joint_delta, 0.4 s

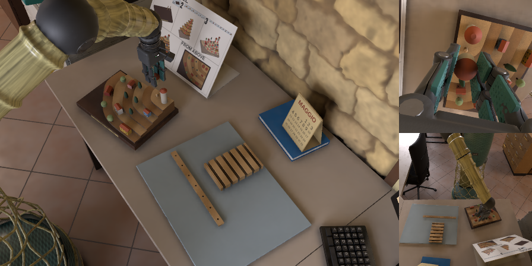R joints 120 1 34 85 -42 -49 124, 807 55 176, 1 -1 -100, -97 -25 -1, 28. Torso joints 650. Base. Camera 427 -886 1217, 30 51 -81, 86 -51 0

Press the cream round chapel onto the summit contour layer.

R483490488496499520502472 B500500500
